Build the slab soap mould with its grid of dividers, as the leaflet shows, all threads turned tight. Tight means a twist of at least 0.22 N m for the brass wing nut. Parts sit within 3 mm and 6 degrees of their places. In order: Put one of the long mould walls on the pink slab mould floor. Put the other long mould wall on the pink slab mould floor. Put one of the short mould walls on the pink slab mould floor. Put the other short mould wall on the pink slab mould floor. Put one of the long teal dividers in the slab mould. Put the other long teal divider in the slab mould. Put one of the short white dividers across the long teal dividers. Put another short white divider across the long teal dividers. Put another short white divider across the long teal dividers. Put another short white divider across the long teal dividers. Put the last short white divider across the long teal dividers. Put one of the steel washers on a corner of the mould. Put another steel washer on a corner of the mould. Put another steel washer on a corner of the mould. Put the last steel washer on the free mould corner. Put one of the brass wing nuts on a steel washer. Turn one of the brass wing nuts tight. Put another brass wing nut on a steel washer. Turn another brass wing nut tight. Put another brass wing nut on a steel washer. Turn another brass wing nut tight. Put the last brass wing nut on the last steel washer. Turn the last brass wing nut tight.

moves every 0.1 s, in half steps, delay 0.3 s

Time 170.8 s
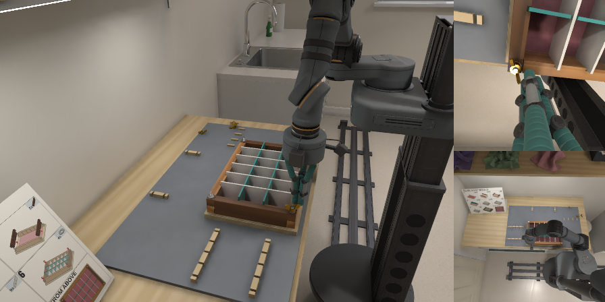C531 R547642427500600501438499578002e563522460

R464500469498464501500
R454500486498462501500
R454500505500460500500
R457500523499462502500
R467502537499464502500
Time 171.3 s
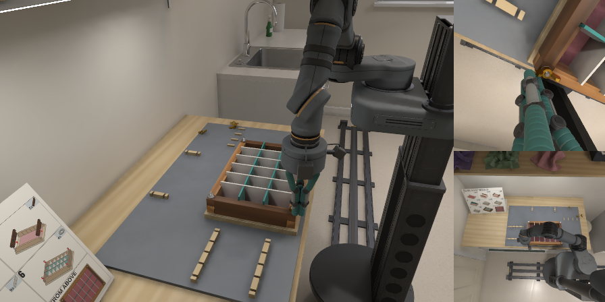C531 R542642418501600500415501553002e559526455

R486502546500466500500
R505500548502466499500
R524498541502464499500
R538500533502460499500
R546500514502458499500
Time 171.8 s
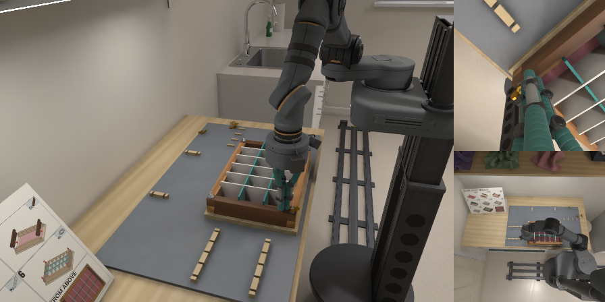C531 R536642426500600499402500522002e556524461

R546500495501458498500
R538502474501460498500
R531502462500460500500
R513500452500462500500
R497498453500462500500
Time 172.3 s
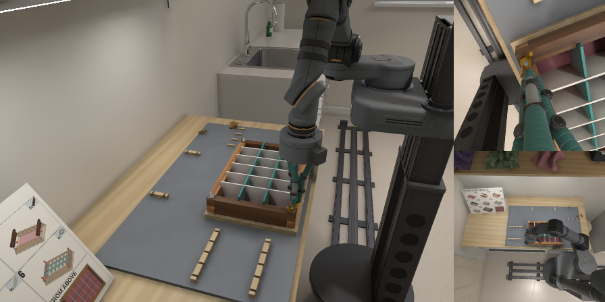C531 R546642429500600500401500484002e561522461

R492490471498462501500
R493478490498460501500
R496470501498462501500
R493472506500466500535
R480484516500466500500
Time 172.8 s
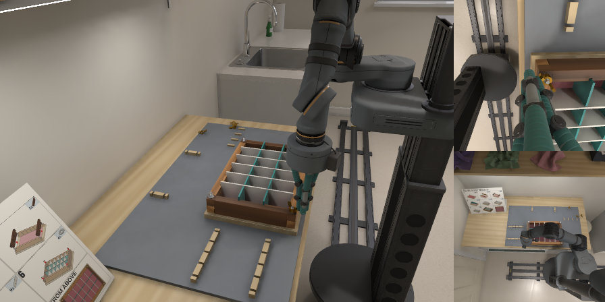C531 R547640420500600500414500449002e563523457

R465496524500468500500
R473500520500480500500
hold
hold
hold
